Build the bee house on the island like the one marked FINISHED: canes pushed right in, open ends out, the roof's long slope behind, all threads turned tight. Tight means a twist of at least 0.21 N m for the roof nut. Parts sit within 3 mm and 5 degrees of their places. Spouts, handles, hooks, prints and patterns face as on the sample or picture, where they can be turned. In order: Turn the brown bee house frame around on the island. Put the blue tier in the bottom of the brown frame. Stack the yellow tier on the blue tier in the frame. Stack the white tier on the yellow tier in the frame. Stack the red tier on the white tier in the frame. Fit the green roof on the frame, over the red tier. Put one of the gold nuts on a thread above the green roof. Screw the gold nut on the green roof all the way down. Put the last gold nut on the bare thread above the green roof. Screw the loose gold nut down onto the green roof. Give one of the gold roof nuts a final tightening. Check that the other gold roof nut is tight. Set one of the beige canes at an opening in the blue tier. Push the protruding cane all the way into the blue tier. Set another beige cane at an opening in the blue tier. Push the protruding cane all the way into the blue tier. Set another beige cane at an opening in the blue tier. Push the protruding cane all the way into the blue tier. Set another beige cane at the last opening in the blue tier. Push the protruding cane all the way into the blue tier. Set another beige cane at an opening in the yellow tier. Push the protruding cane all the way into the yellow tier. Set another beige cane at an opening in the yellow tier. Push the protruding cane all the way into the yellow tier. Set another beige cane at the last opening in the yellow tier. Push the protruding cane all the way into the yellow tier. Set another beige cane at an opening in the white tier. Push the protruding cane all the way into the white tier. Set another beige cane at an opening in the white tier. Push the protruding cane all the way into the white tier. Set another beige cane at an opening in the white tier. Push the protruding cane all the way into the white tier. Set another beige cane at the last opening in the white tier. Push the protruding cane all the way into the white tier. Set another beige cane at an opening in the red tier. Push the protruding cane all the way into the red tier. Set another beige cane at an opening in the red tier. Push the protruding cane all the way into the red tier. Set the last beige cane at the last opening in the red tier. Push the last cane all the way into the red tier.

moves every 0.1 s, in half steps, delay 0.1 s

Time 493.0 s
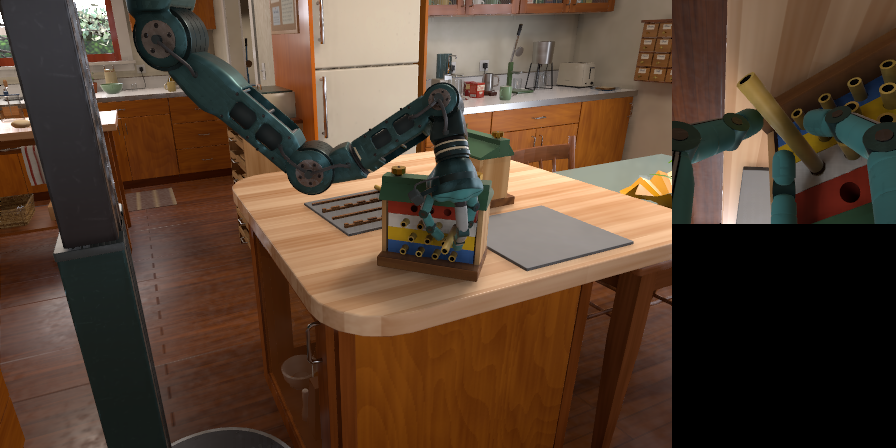C521 R558587460509598518493482598035t500473653i523513653m479512653e493556475

R504498504m492505501
R502498500
R492502482506498496500m495503500
R479512452520498488500
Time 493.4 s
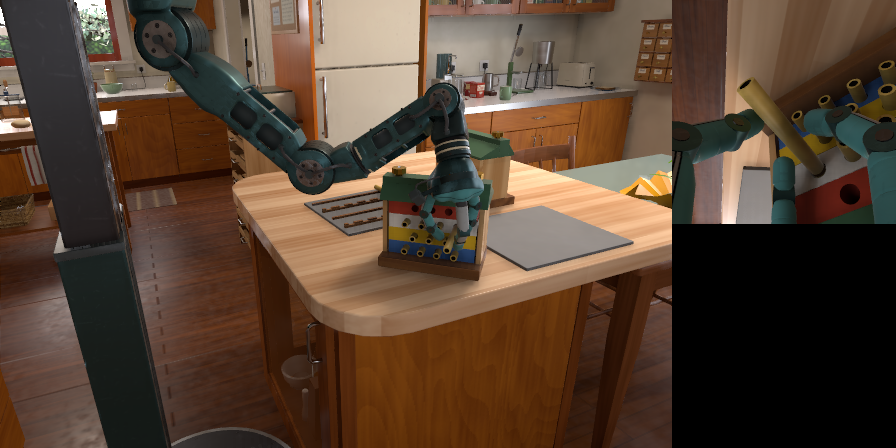C521 R558587459509598520492481598040t500474653i523513653m472516654e492556474

R465518428532498484500m503498499
R459520416536498482500m505497499
R459518424532498484500m506497499
R463514446522498488500
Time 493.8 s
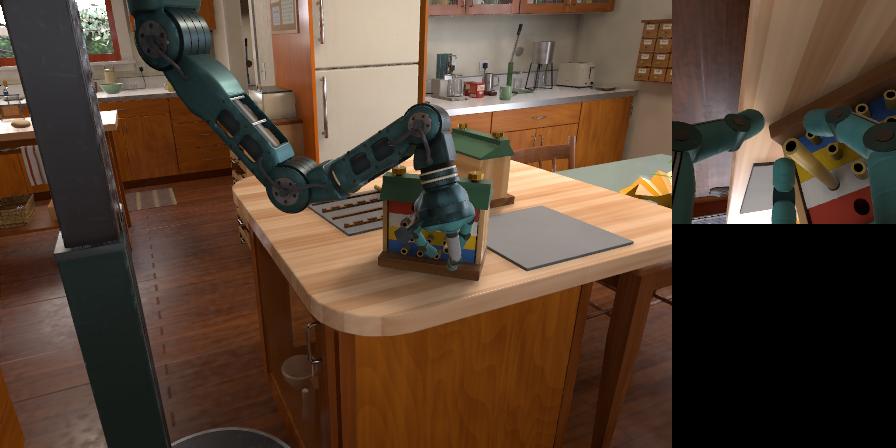C521 R550591443520588543487459590037t500474653i523513653m475514653e482561460

R470508476512498494500
R476504502506498498500
R484500510
R492500506
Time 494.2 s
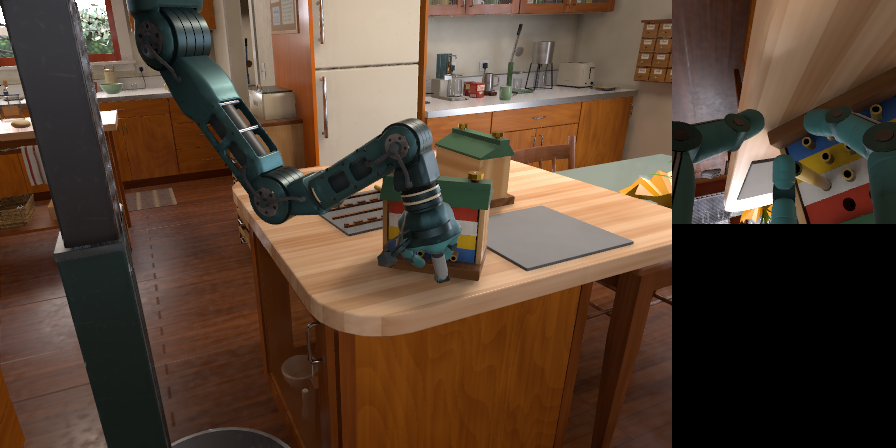C521 R545592441522584549484454587036t500474653i523513653m477513652e478564458

hold
hold
hold
hold
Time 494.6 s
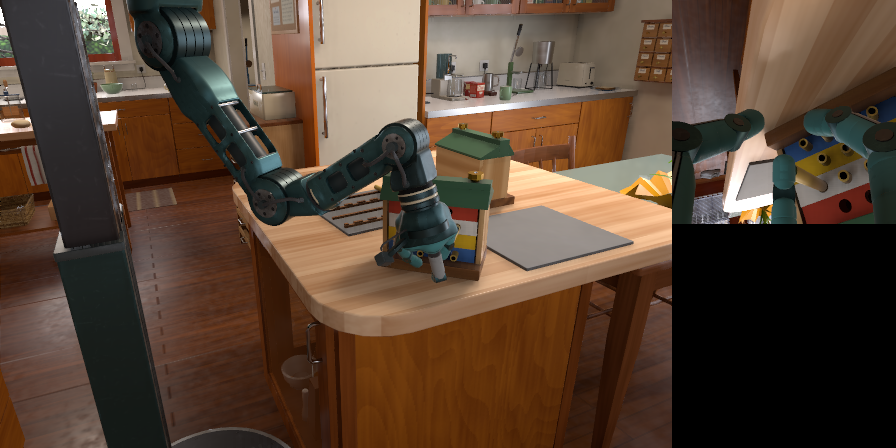C521 R545592441522584549485454587036t500474653i523513653m477513652e478564458

R506500502500498500500
R510500502500496500500
R512498508
R510496514
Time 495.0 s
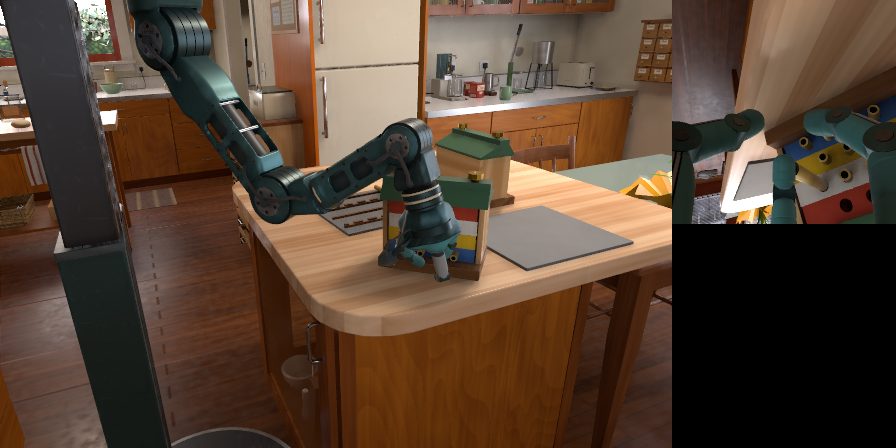C521 R546592442521584549483454587036t500474653i523513653m477513652e479563458

R508492514
R508490512
R510490516
R512494522m496502502
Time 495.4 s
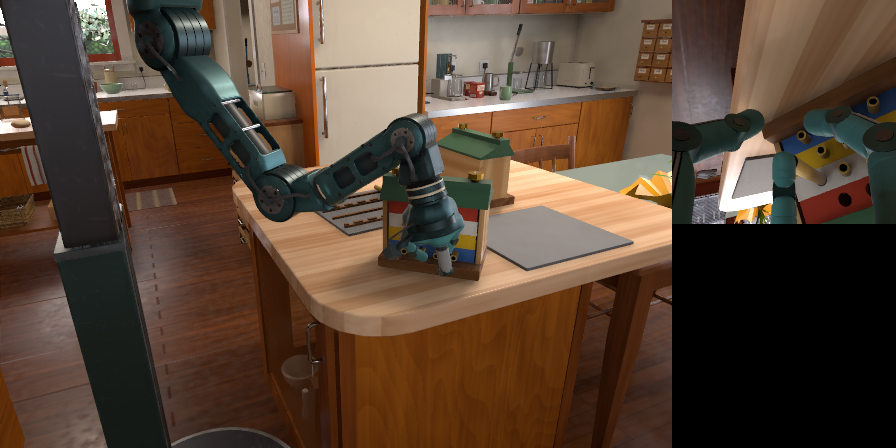C521 R548590444521584549483454587033t500474653i523513653m481511651e480563459

R520498542m495503502
R527500564m494504503
R531500574m492505503
R529500574m490506504
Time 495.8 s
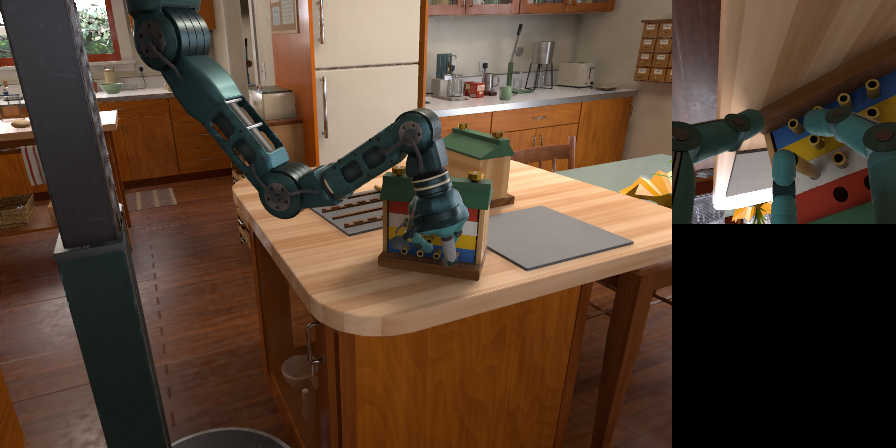C521 R553590455522584549483454587031t500474653i523513653m483510650e483562464

R523500556m489506504
R514502536m488507504
R506502518
R502500504m489506503
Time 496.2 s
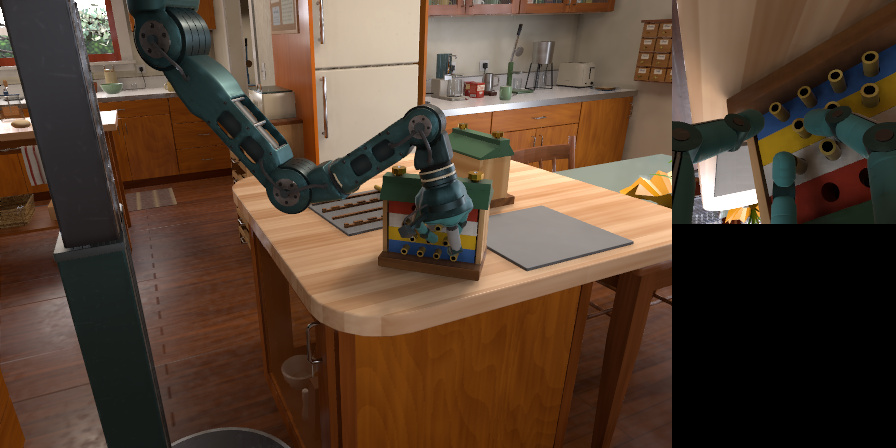C521 R556590462521585549483454587034t500474653i523513653m480512652e484562467

R498498486
R496498470
R496500466m495503501
R498500472m504498499
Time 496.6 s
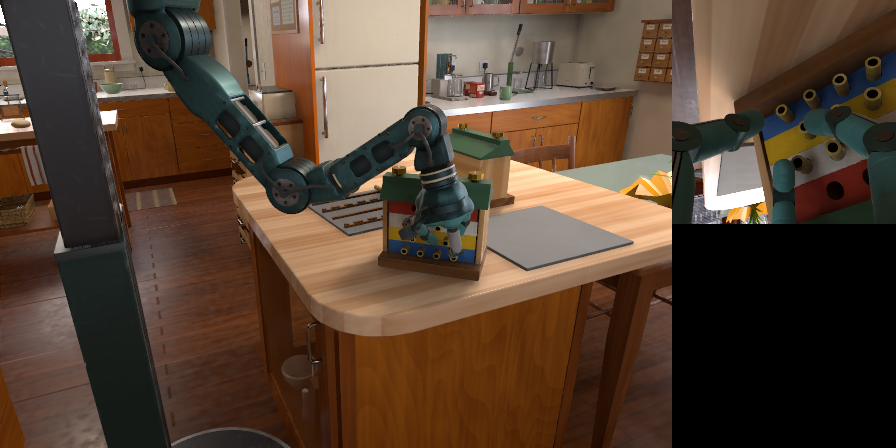C521 R555590458521584549483454587041t500474653i523513653m470517655e484561465

R498498484m507496498
hold
hold
R500500500
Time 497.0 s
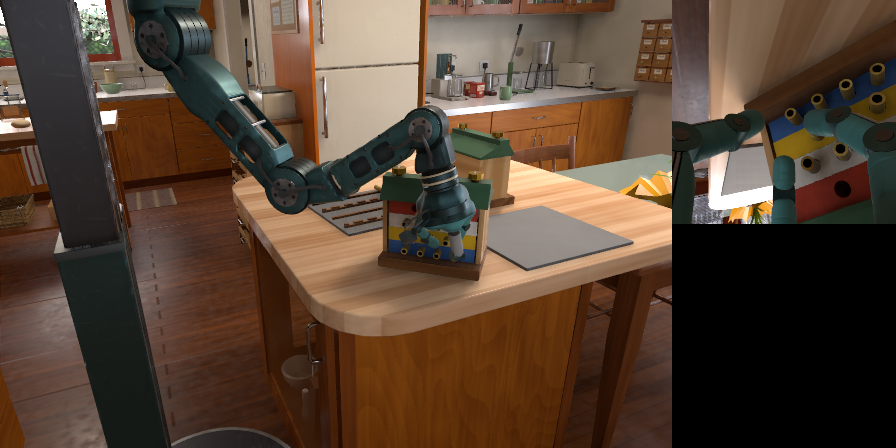C521 R555589455521584549483454587036t500474653i523513653m476514653e484561464

R500500498t500498500i502501500m499501500
R494498486t500496500i503502500m497501500
R490492476498498500500
R494480478496496498500
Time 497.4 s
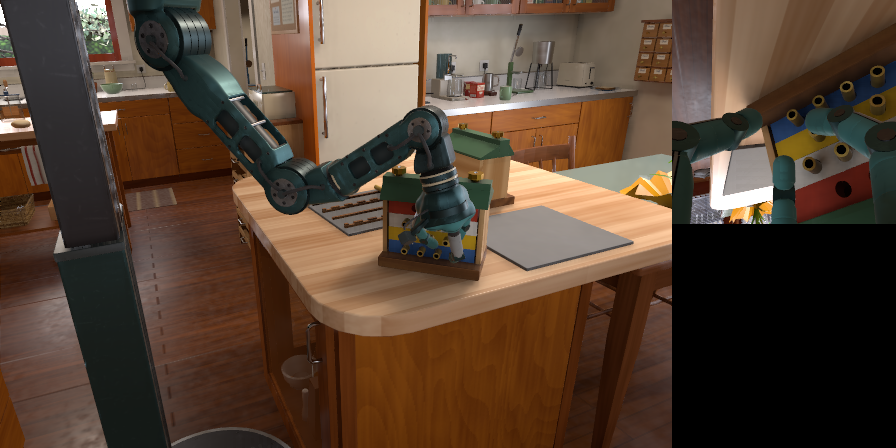C521 R554589453521585549483454587041t500471653i525514653m475514653e484561462

R502464488494494498500
R514438504490490496500
R528414520486486494500
R538400532482484494500
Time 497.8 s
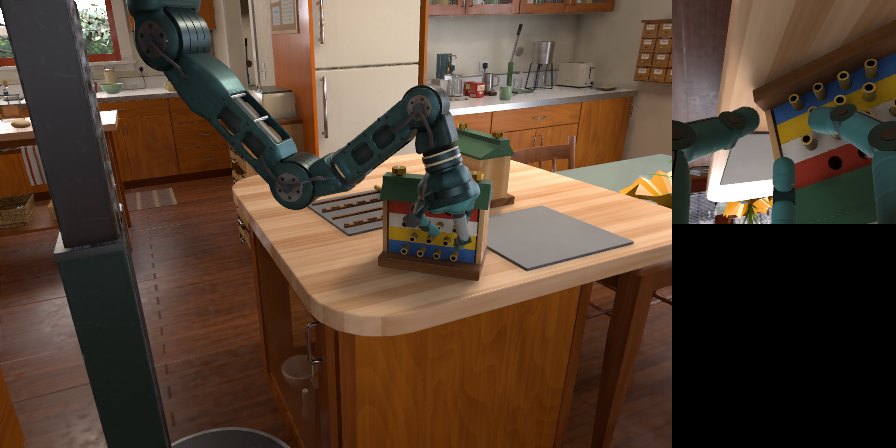C521 R557576453521587544475461589043t500470653i526515653m474515653e490556462

R544398542480482496500
R549406559478480498500
R553420573476480500500
R555440589476480504500
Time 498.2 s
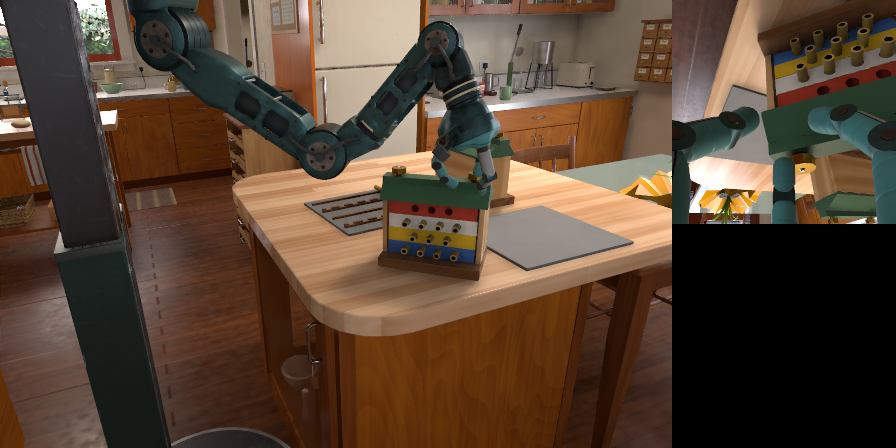C521 R567556464517593532461477589043t500470653i526515653m474515653e503543471

R557456601474480508500
R557466605474480510500
R557472607474482512500
R551476599474482510500
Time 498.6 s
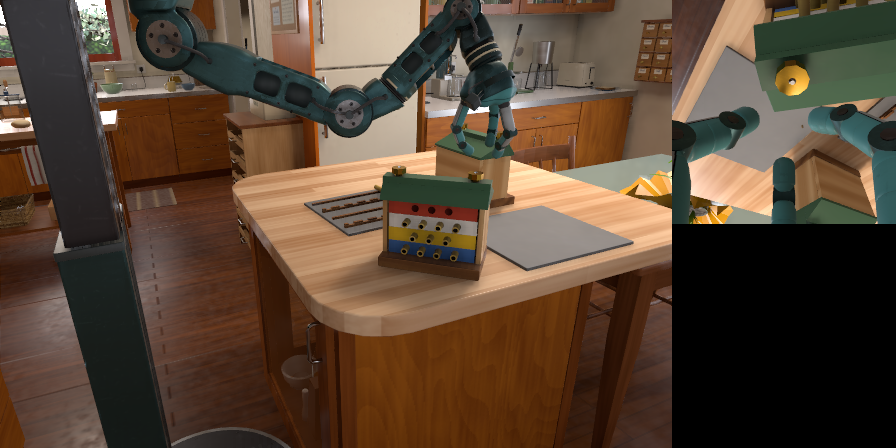C521 R579548486506599514449490586043t500470653i526515653m474515653e512526489

R545480588476482508500
R533486566482486504500
R522490544490492502500
R510496522496496502500
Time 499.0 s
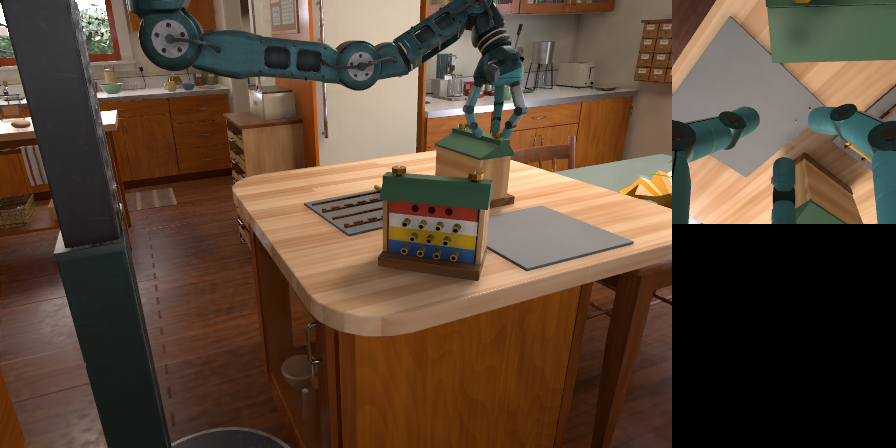C521 R587545501500600501441500581043t500470653i526515653m474515653e515508501

R504498506498498500500
hold
hold
hold
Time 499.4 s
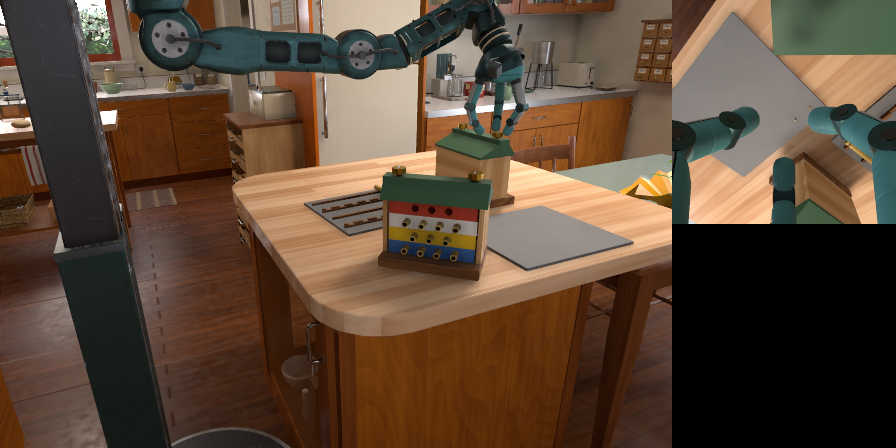C521 R587544502500600500440500580043t500470653i526515653m474515653e515506502

B496500506
B488500519
R496498502 B477499535
B468499549
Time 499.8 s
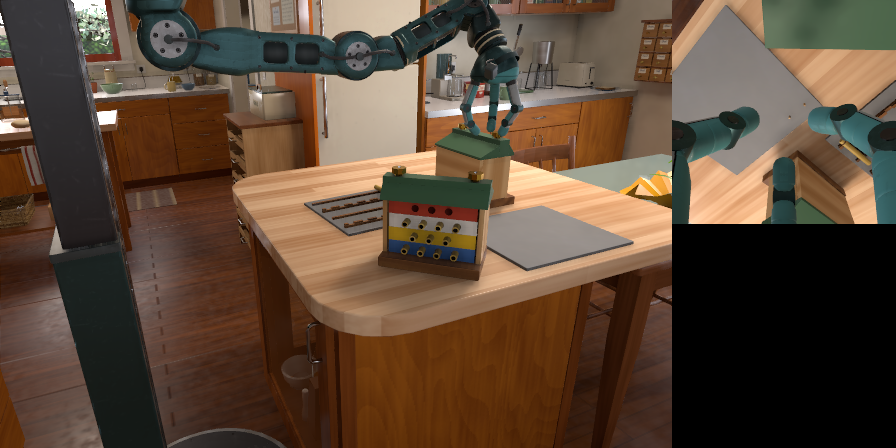C521 R582545509500600500436500577043t500470653i526515653m474515653e509506505

B460498559
R492494500 B455497567
B453497571
B453497570
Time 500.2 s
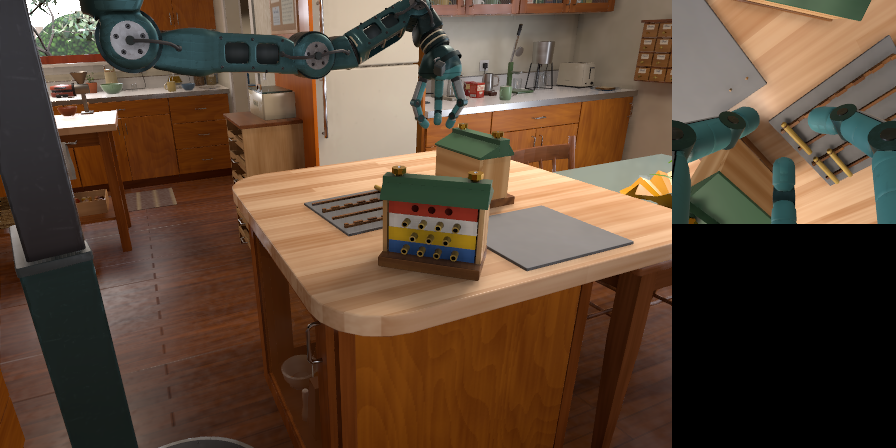C521 R554544533500600500422500563043t500470653i526515653m474515653e485506515

B455497567
B459497561
B466498550
B474499537
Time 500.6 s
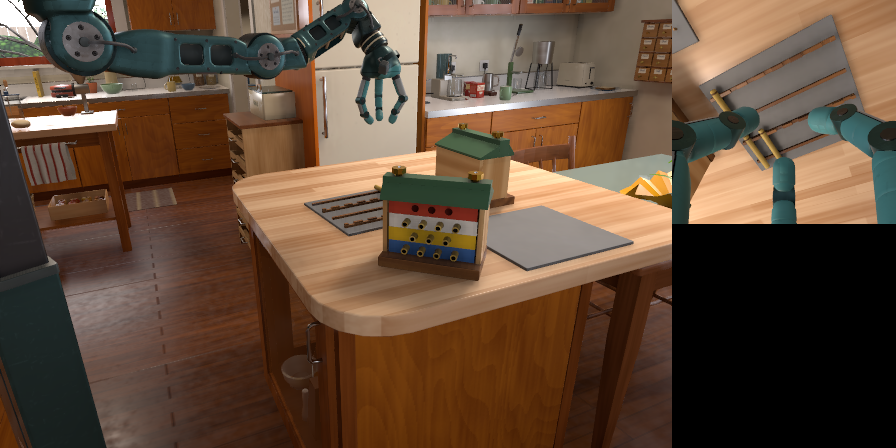C521 R525544549501600500412501547043t500470653i526515653m474515653e460506519

R506504500 B484499522
B495500510
R510504500 B508500508
R508504502 B521500518
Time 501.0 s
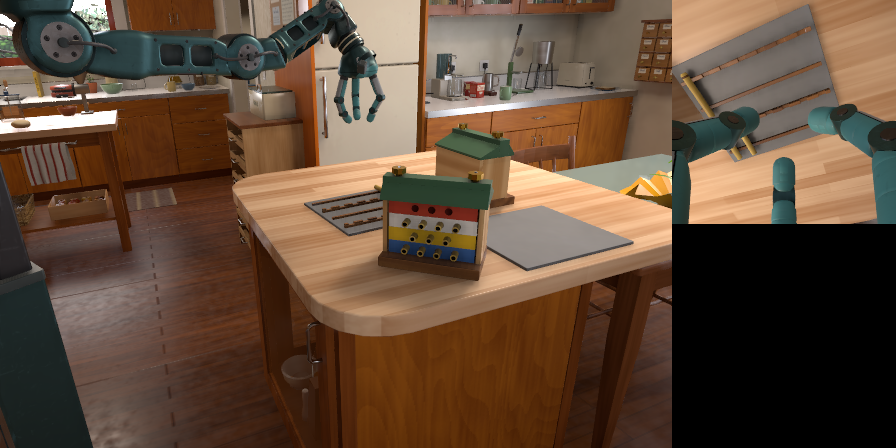C521 R519544552501600500410500543043t500470653i526515653m474515653e456506520

R504504508 B534501532
B545501544
R498504514 B554502551
B560503556
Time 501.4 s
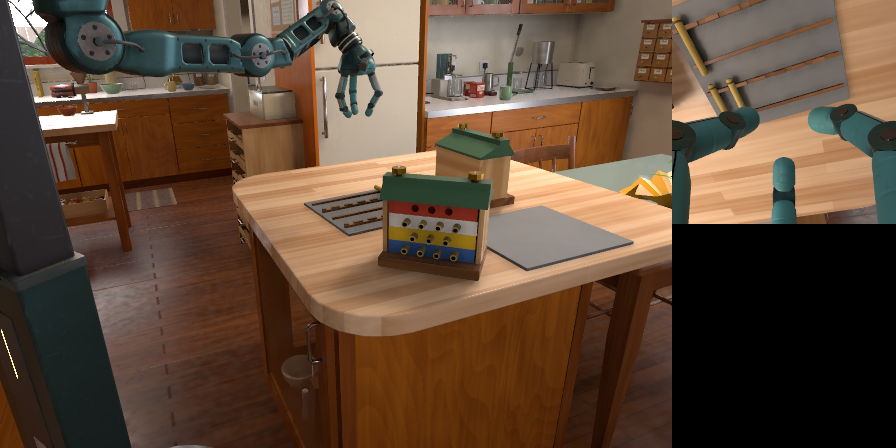C521 R517544583500600500405500533043t500470653i526515653m474515653e458506543

B562503559
B561503556
B557503553
B549502546
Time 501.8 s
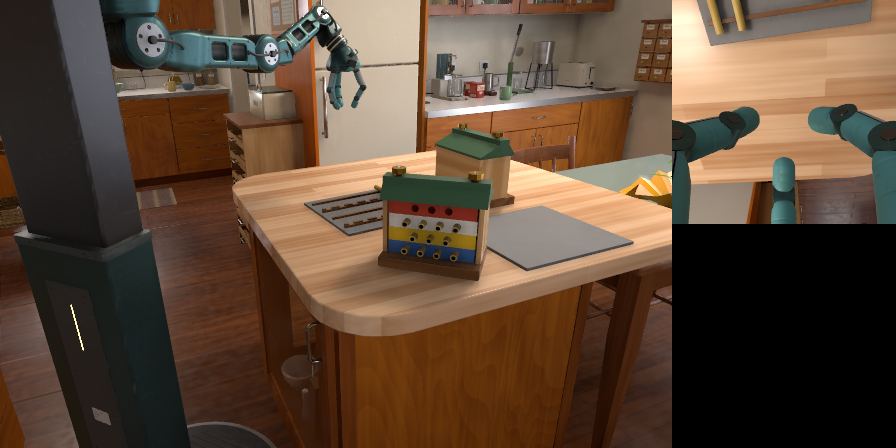C521 R508545628500600500401500516043t500470653i526515653m474515653e455506577

B539502536
R498496492 B528501526
B515501513
R502496488 B504501499
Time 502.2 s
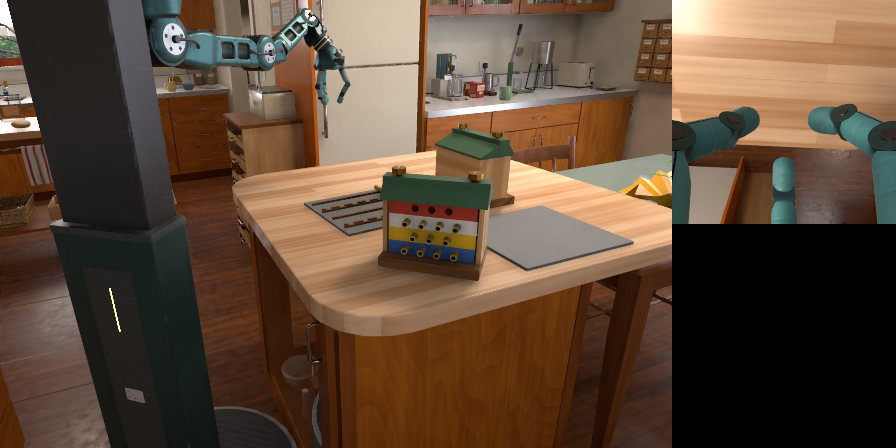C521 R499545649500600499400500507043t500470653i526515653m474515653e452506594

B499501488
B498501477
R502498498 B499501467
R504502504 B500501457
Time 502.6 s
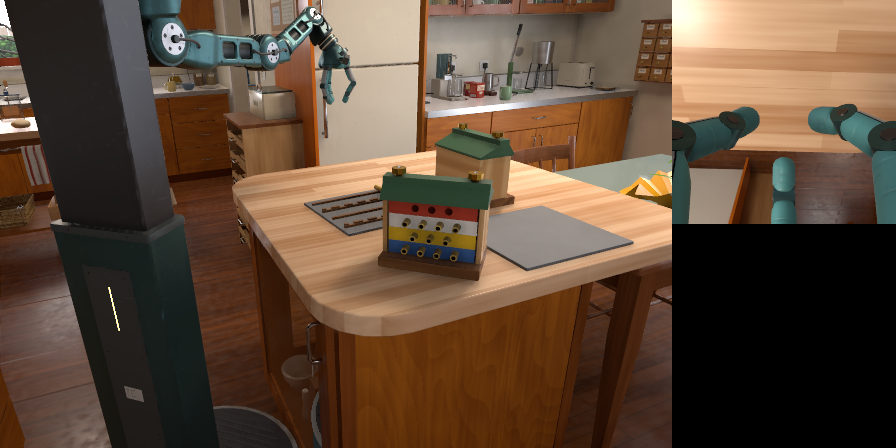C521 R508544640500600500401500514043t500470653i526515653m474515653e458507590

B501501448
B500501441
R502498496 B500501434
B499501429
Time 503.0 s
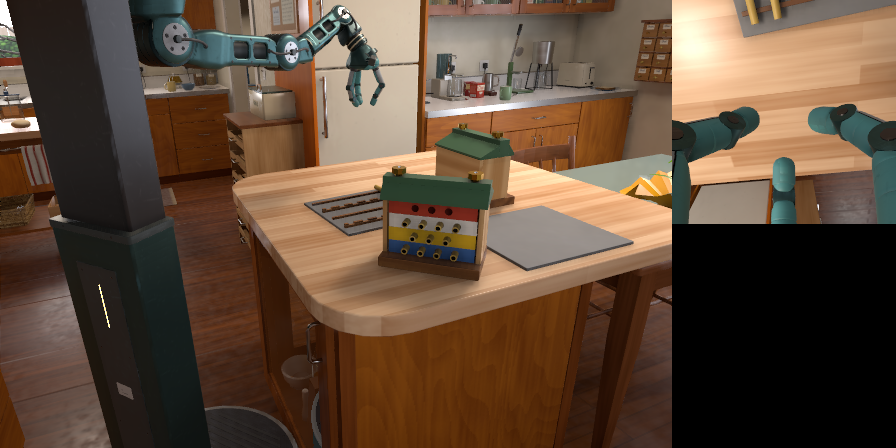C521 R532545621500600500405500530043t500470653i526515653m474515653e473506580

R500498496 B500501424
B500501422
B500501421
B500501421
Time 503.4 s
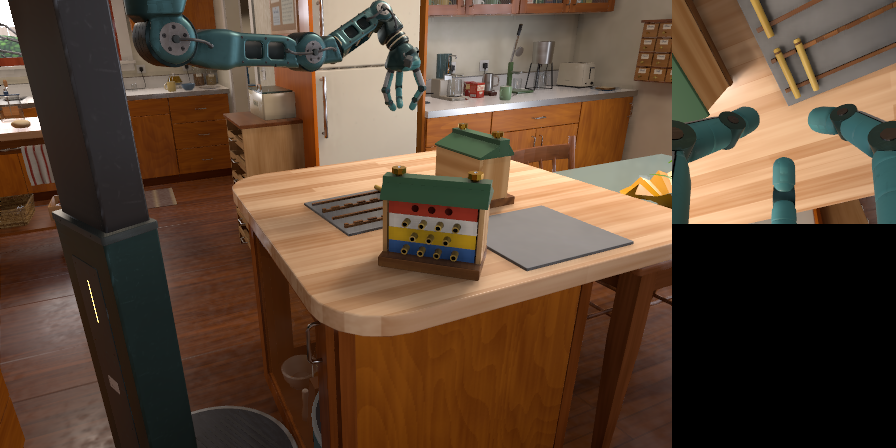C521 R557544588500600500414500552043t500470653i526515653m474515653e490506561

B500501422
B500501425
B500501431
B500501437
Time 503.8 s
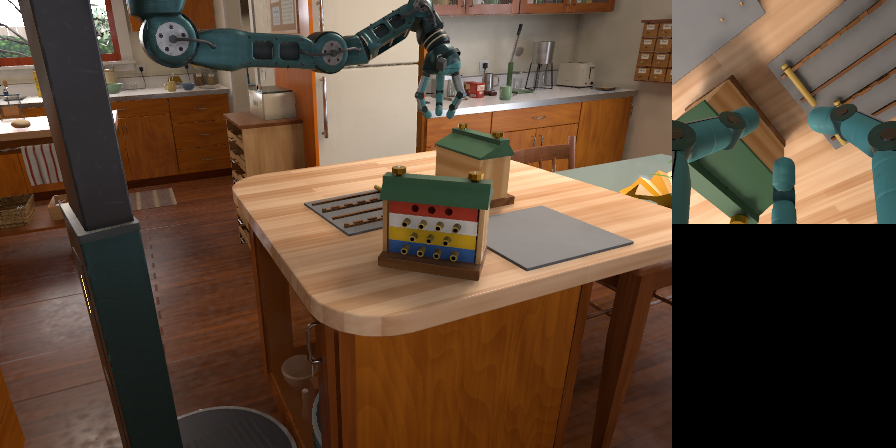C521 R573544551500600500428500570043t500470653i526515653m474515653e501506540

B500501444
B500501452
R498500502 B501501461
R498500502 B501501471
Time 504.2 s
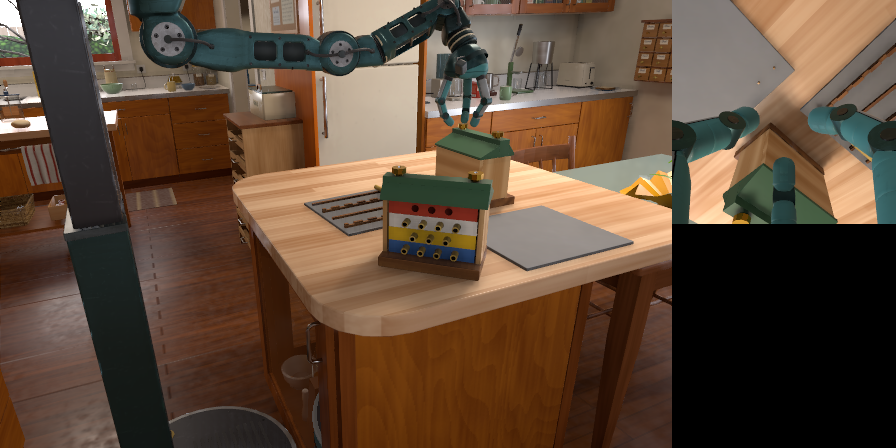C521 R578544525500600500440500580043t500470653i526515653m474515653e506507525

R500500504 B500501481
hold
R498498504
hold
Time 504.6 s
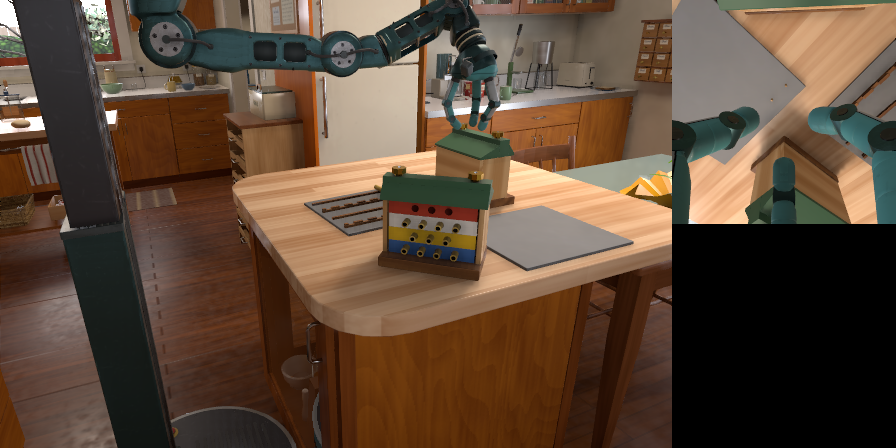C521 R579544520500600500442500582043t500470653i526515653m474515653e507506522

hold
hold
hold
hold
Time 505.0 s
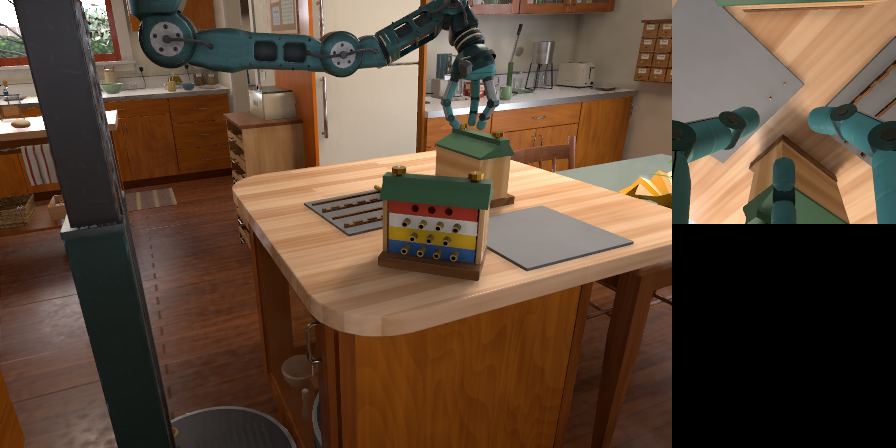C521 R579544520500600500442500582043t500470653i526515653m474515653e507507522

R500500500
hold
hold
R498510512500498500500 B500500500
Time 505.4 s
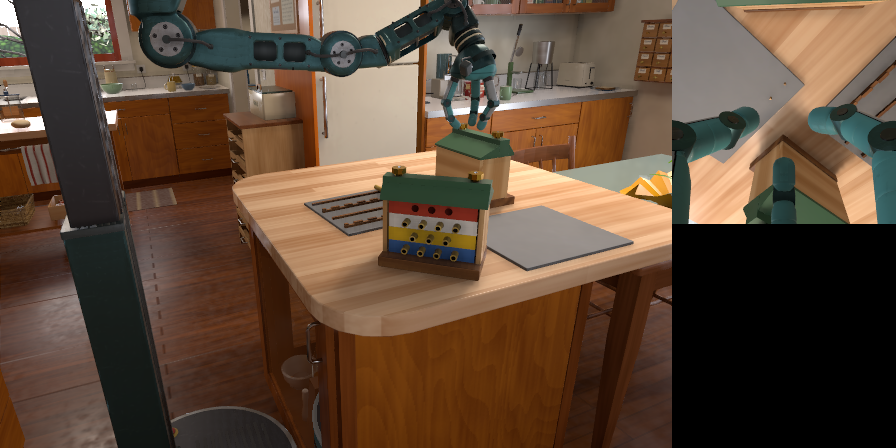C521 R579544520500600500442500582043t500470653i526515653m474515653e507506522

R494524528500494498500
R489546552502490498500
R485564572502486496500
R481576588502484494500
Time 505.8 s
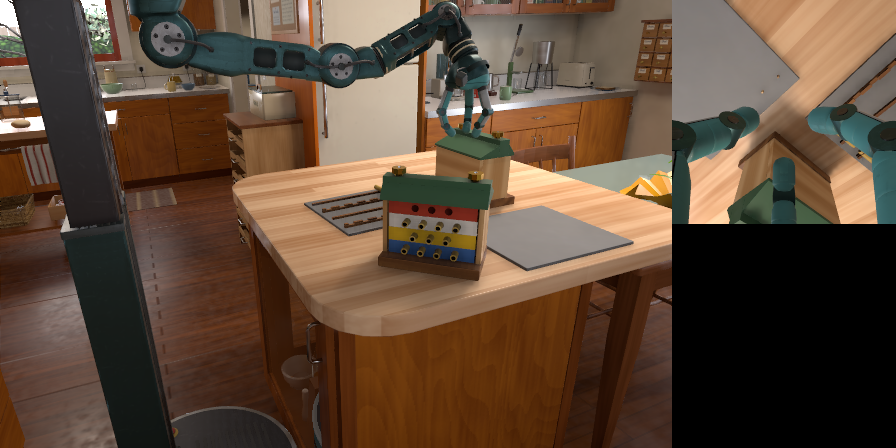C521 R577554530502600501437501577043t500470653i526515653m474515653e504516527

R477580592502482494500
R475580592502482492500
R475580590504482492500
R473582588504480490500
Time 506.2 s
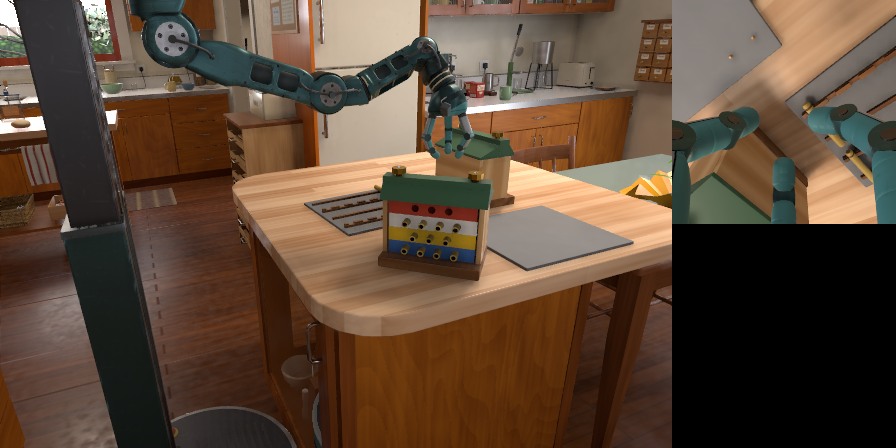C521 R572571550507600503427503568043t500470653i526515653m474515653e496531536

R473582586504480490500
R473584582502482490500
R473584572502484490500
R479576550502488492500
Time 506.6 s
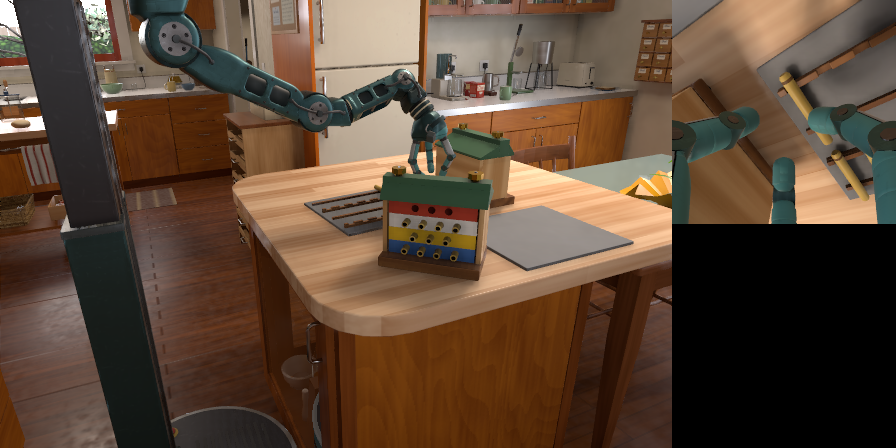C521 R566589568514599506418508557043t500470653i526515653m474515653e487541542

R488564528502494496500
R496544512
R500524502
R502510498
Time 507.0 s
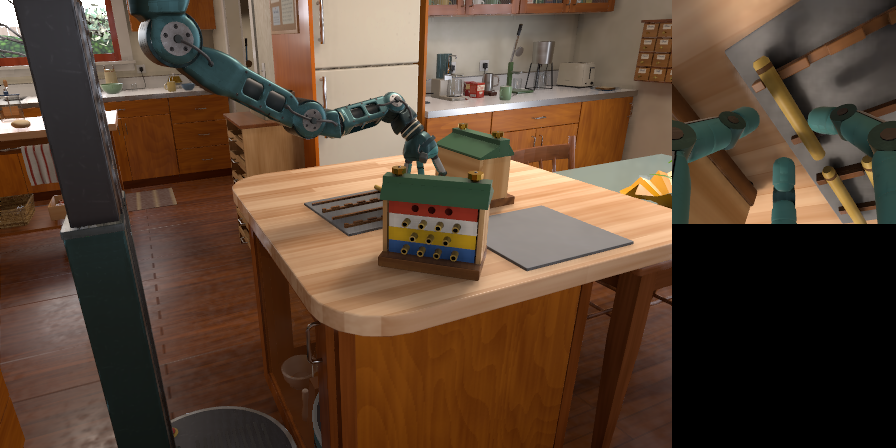C521 R565600572515599507417509555043t500470653i526515653m474515653e485543543

hold
hold
R500498500
R500502500500498500500t500504500i497498500m503498500
R500516500502498500500t500506500i495497500m505497500
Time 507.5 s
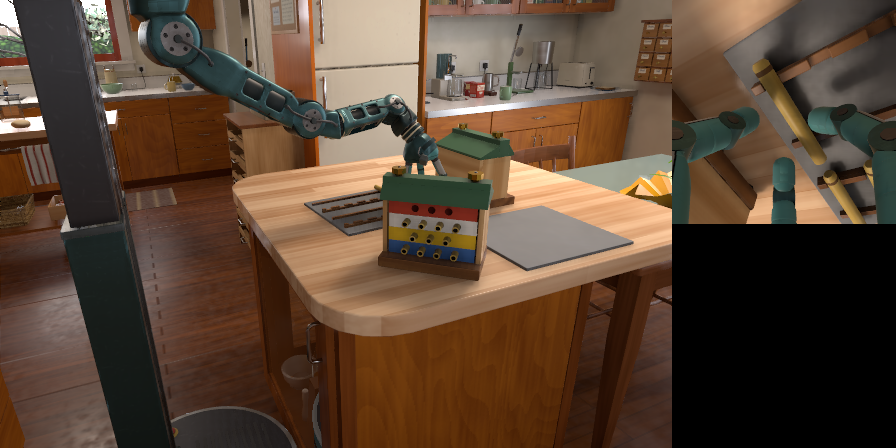C521 R565600572515599507417509555043t500470653i526515653m474515653e485543543

R500530500t500506500
R500528500t500504499i496498499m504497499
R500518502500500498500t500510496i488493495m513493494
R500510500t500501500i499499500m501499500
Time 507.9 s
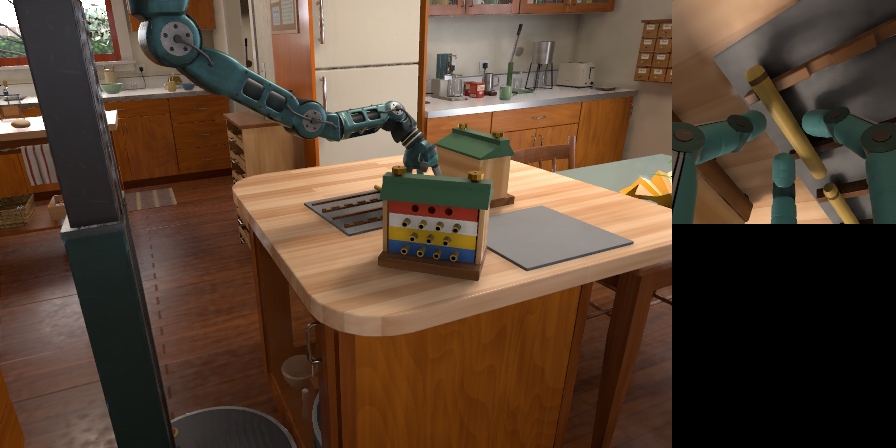C521 R565605572515598508417508555031t500477652i520512652m479512653e485543543

hold
hold
R500500500
hold
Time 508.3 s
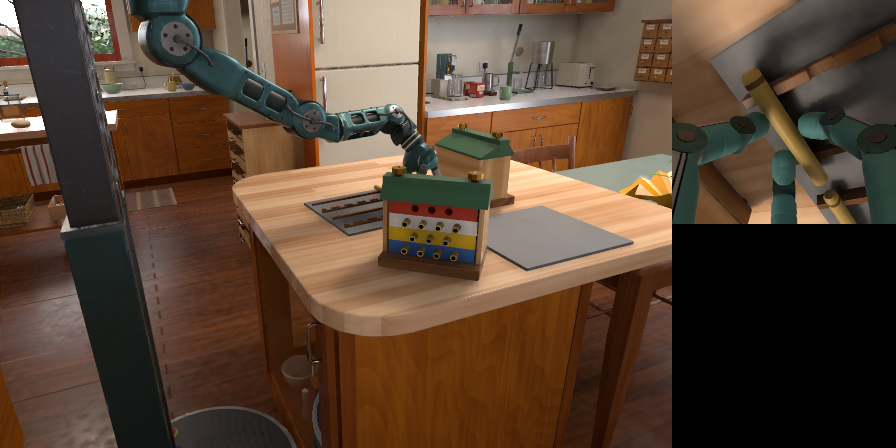C521 R565606572516598508417509555029t500478653i519511652m480511653e485543543

Rt500505500i496498500m504498500
R502498502i491495500m505497500
Rt500506500i496497500
Rt500506500m505497500
Rt500500499i500500499m506497499
